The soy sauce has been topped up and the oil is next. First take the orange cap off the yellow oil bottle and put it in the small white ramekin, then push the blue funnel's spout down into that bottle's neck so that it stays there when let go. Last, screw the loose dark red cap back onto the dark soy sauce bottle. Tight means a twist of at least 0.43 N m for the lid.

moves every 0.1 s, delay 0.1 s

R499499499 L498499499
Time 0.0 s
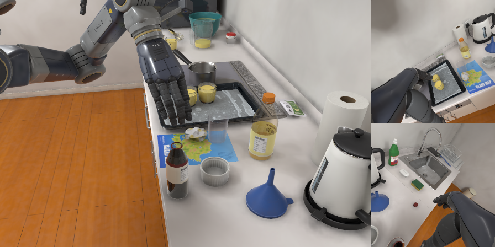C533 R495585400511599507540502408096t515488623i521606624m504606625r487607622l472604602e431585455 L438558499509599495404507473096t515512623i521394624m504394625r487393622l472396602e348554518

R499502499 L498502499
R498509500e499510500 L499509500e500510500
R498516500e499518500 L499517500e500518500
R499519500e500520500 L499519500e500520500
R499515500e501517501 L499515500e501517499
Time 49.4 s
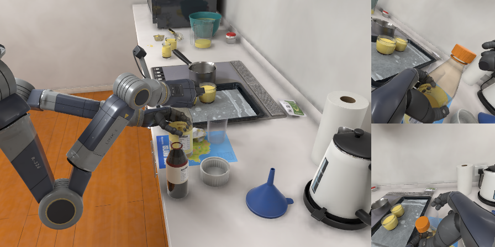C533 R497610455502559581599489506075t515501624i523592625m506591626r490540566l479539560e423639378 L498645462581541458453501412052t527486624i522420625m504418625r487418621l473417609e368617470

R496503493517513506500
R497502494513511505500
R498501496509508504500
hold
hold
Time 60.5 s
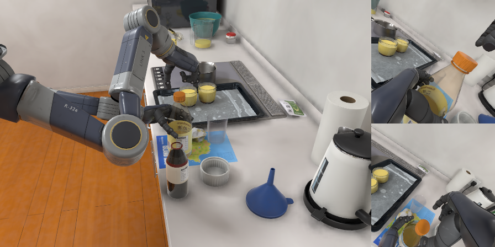C533 R498604462497600509597501524044t515506624i515587625m507543574r490541566l478539560e470594384 L498642463580542458454500411087t515504624i521402626m504402625r488401622l473404606e367617472

R498498502490501497500 L499489499t500499500
L499491499
R499499499 L498494499
Lt500501500
hold
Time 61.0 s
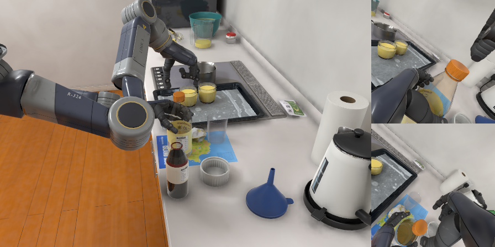C533 R499604462500600500597500523044t515506624i515587625m507543574r490541566l478539560e471590387 L498638463580542458454500411087t515503624i521402626m504402625r488401622l473404606e367617473

Lt500501500
hold
hold
Ri500501500
Rt500497501i501505501m499500508
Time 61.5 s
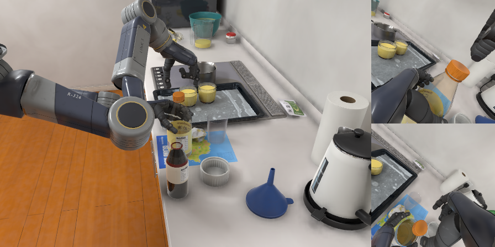C533 R499604462499600500597500523044t515506624i515587625m507543574r490541566l478539560e471590387 L498638463580542458454500411088t515505624i521402626m504402625r488401622l473404606e367617473

Rt500491501i504511501m498510530
Rt500486499i506514499m499538546
Rt500486498i507512498m500560539 L499499500
Rm502550519
Rm502529503
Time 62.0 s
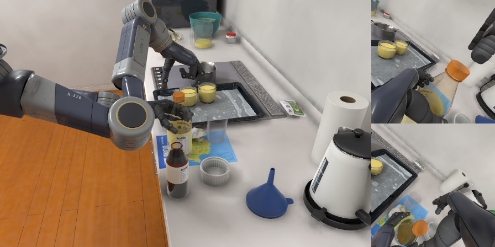C533 R499604462499600500597500523096t515489623i523603625m506597626r490541566l478539560e471590387 L498638463580542458454500411088t515505624i521402626m504402625r488401622l473404606e367617473

hold
hold
hold
hold
hold
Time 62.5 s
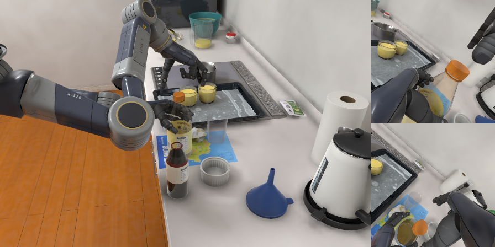C533 R499604462499600500597500523096t515488623i523605625m507606625r490541566l478539560e471590387 L498638463580542458454500411088t515505624i521402626m504402625r488401622l473404606e367617473

hold
Lt501500501
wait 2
Lt500499500
hold
Lt499499500
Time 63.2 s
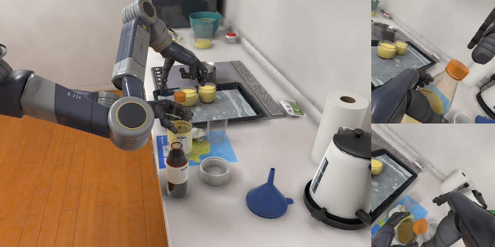C533 R499604462499600500597500523096t515488623i523605625m507606625r490541566l478539560e471590387 L498638463580542458454500411088t516505625i521402626m504402625r488401622l473404606e367617473

hold
hold
hold
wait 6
Lt500500499
hold
